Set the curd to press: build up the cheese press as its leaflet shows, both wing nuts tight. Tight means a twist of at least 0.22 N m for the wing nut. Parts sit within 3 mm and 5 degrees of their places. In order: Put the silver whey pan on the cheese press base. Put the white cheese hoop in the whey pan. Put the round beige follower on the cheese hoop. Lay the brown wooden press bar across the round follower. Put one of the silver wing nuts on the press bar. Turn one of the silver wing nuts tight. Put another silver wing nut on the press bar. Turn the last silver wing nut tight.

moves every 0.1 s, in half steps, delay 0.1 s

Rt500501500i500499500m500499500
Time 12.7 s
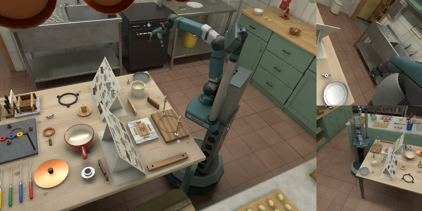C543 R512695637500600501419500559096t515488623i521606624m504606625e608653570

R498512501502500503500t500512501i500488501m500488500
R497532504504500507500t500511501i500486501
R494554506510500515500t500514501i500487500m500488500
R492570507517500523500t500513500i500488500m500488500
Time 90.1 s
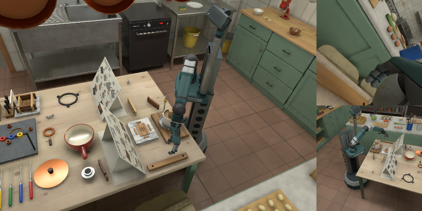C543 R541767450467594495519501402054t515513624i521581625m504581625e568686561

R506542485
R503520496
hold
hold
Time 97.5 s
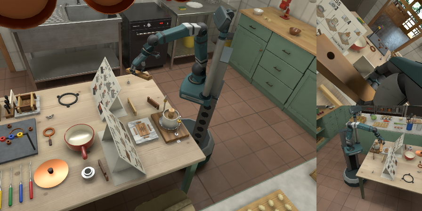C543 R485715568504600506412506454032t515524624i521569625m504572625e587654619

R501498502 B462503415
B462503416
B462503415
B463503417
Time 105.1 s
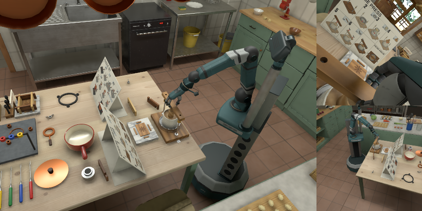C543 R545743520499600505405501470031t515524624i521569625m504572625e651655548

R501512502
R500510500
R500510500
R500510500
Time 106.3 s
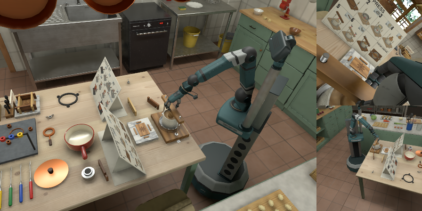C543 R545749520499600505405501470032t515524624i521569625m504572625e649656548

R500500500t500499500i500501500m500501500
Rt500498500i500503500m500502500
Rt500496500i500504500m500504500
Rt500494500i500506500m500506500
Ri500504500m500503500
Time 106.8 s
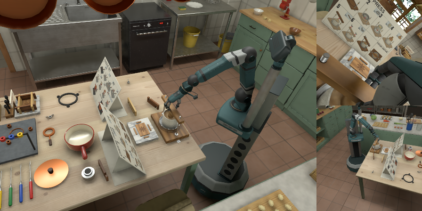C543 R545749520499600505405501470039t515521625i521573625m504575625e649656548

Rt500497500m500500501
Rm500498500
Rt500501500m500499500
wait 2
R501476502
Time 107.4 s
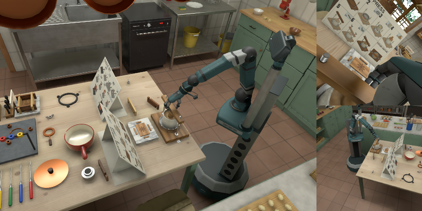C543 R545749520499600505405501470044t515517625i521576625m504576625e649656548

R501450502
R500418500498504501500
R500402500496506500500
R500396500495508498500
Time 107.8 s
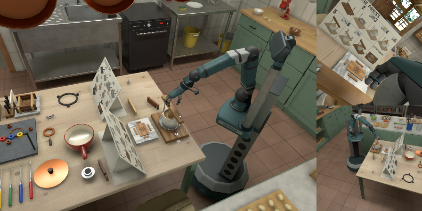C543 R545737520499600504404500471044t515518625i521576625m504576625e652655549

R499402503495508498500
R498424501495508498500
R500450500
R500476500
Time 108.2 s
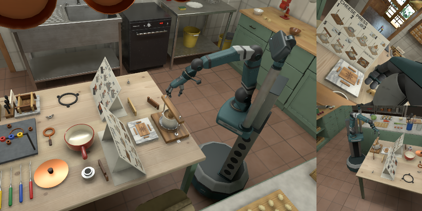C543 R545720520500600500403500477044t515518625i521576625m504576625e658654550

hold
hold
R500500500
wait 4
R502500499
hold
R500500500
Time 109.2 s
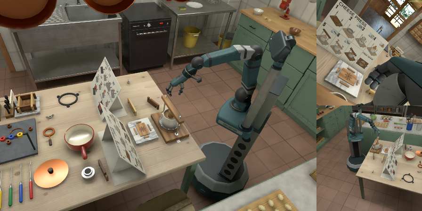C543 R546718520500600500403500477044t515518625i521576625m504576625e658654550

hold
Rt501499500i500502501m500499500
Rt500493501i499509502m500491497
Rt500482501i497519501m501475479
Rt500476499i495521499m502469459
Rt500478497i495520496m501479460
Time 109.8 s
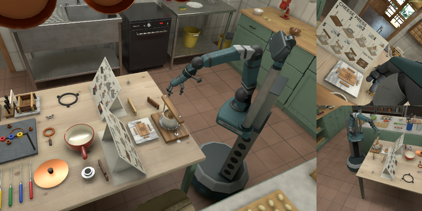C543 R545718520500600500403500477053t515506626i519590627m505557612e658654550

Rm501493472
Ri499506498m501498490
Rm500500495
Rm500500497
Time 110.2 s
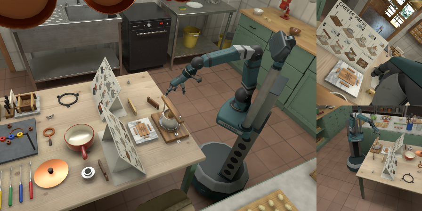C543 R545718520500600500403500477071t515489623i515606623m506543577e658654550

hold
hold
B501500499
B506500494
B515500487
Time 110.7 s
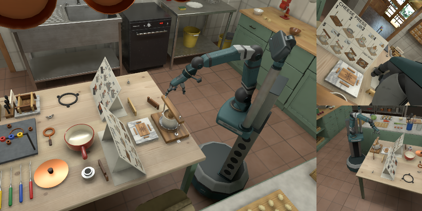C543 R545718520500600500403500477072t515488623i515606623m506543574e658654550

B524500481
B532500478
B540500472
R501500502 B547499464
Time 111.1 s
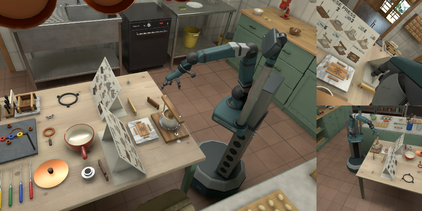C543 R537718535500600500401500484072t515488623i515606623m506543574e652654557

B554499456
B560498450
R500500500498502501500 B565498445
B569498440
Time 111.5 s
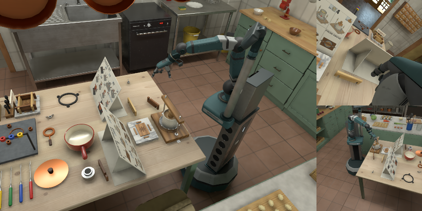C543 R522718569500600501400500497072t515488623i515606623m506543574e638654576

R499500503 B572497436
B573497432
B574496430
B574496430
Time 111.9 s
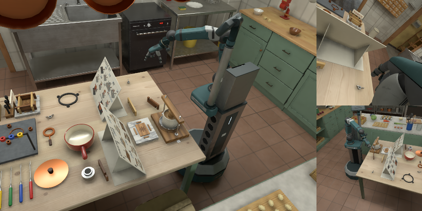C543 R507718618500600500401500516072t515488623i515606623m506543574e623654604

B573496431
B571496434
B568497436
B564497440
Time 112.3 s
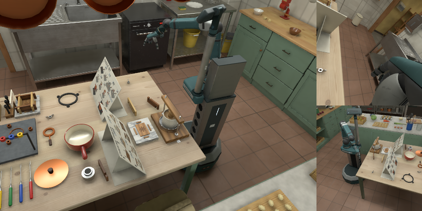C543 R503718672500600500406500535072t515488623i515606623m506543574e614654635

B558497445
B552498450
B545498458
B538499464
